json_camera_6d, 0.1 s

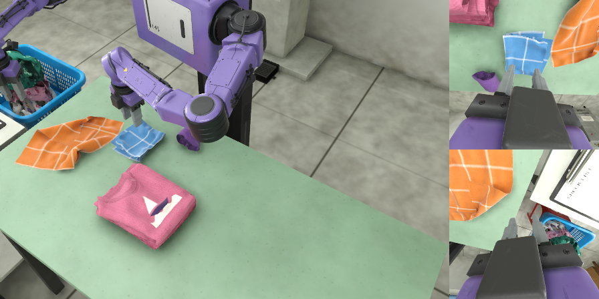R -667 -173 1324, 1 65 76, -100 0 1, 34. L -284 -97 1284, 0 65 76, -74 -51 44, 39. Base. Camera 1835, 0 -65 -76
{"right": {"position": [-0.667, -0.173, 1.324], "rotation": [-0.001, 0.764, -0.645, -1.000, 0.003, 0.005], "gripper": 0.034}, "left": {"position": [-0.284, -0.097, 1.284], "rotation": [-0.672, 0.567, -0.476, -0.740, -0.511, 0.437], "gripper": 0.039}, "base": [0.000, 0.000, 0.000]}

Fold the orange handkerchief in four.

{"right": {"position": [-0.662, -0.162, 1.315], "rotation": [0.025, 0.763, -0.645, -1.000, 0.023, -0.012], "gripper": 0.034}, "left": {"position": [-0.279, -0.094, 1.281], "rotation": [-0.659, 0.576, -0.484, -0.752, -0.501, 0.429], "gripper": 0.039}, "base": [0.000, 0.000, -0.005]}
